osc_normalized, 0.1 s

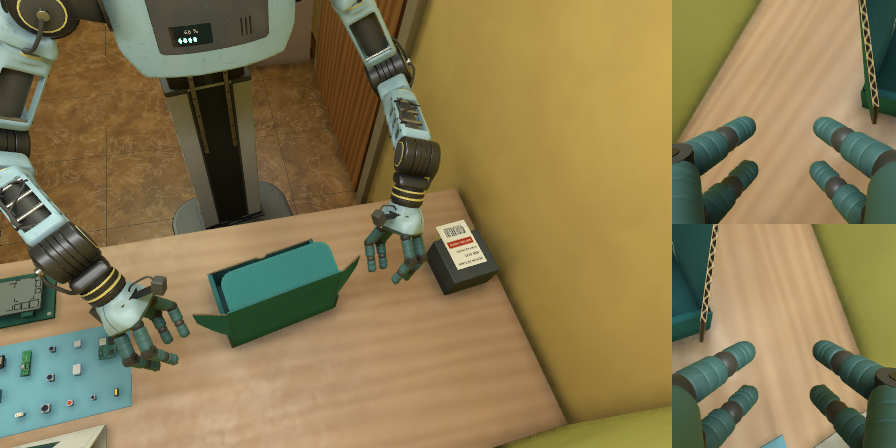R 539 -232 170, 59 34 -73, 79 -43 44, 39, tips 19 -27 131, 19 28 131, -19 27 131, -19 -28 131. L 548 185 169, 57 -37 -73, -81 -39 -44, 39, tips 19 28 131, 19 -28 131, -19 -27 131, -19 28 131. Base. Camera 791 -126 915, -43 29 -86, 40 91 11

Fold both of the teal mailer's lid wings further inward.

[0.021, 0.047, -0.005, -0.011, 0.030, 0.014, 0.30, 0.000, 0.000, 0.000, 0.000, 0.000, 0.000, 0.000, 0.000, 0.000, 0.000, 0.000, 0.000, -0.012, -0.044, -0.004, -0.011, 0.030, 0.014, 0.30, 0.000, 0.000, 0.000, 0.000, 0.000, 0.000, 0.000, 0.000, 0.000, 0.000, 0.000, 0.000, 0.000, 0.000, 0.000]
